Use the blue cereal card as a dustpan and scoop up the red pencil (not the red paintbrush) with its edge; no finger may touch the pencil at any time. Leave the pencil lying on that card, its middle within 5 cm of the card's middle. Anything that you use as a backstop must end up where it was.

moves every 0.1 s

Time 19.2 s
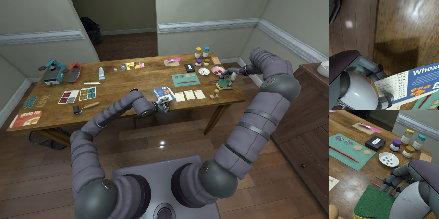C554 R602647416470595494474498597052t516507640i521573640m504574641r487570637l473570621e589567318 L503647377562513577498402518000t515463639i524453640m506452640r491463557l477465552e391642308

R443499531 L565498541487515496500e559490542
R443499531502499500500 L564500540486515496500
R444498531 L562501538486515496500e561482534
R444498531502500500500 L556503534489513496500e557481528
R444499530 L547506530492509497500e551487520
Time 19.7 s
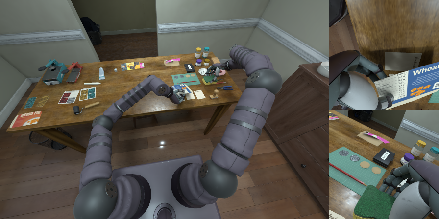C555 R583653431470595495473497596052t516507640i521573640m504574641r487570637l473570621e583573327 L535654394578523558499407538000t515463639i524453640m506452640r491463557l477465552e420641326

R444499530502500500500 L537510524
R444498531 L530512518
R444498531502500500500 L521511512
R443498531
R446499529502500500500
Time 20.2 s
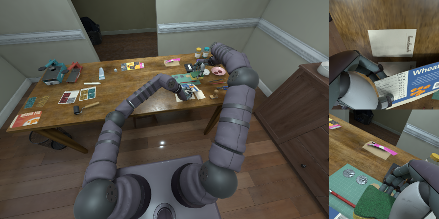C555 R560653444470595497473495596052t516507640i521573640m504574641r487570637l473570621e570577335 L547658402581524554500409541000t515463639i524453640m506452640r491463557l477465552e434639330

R450499526
R460503521
R472509514
R484515508501500500500
R493519503
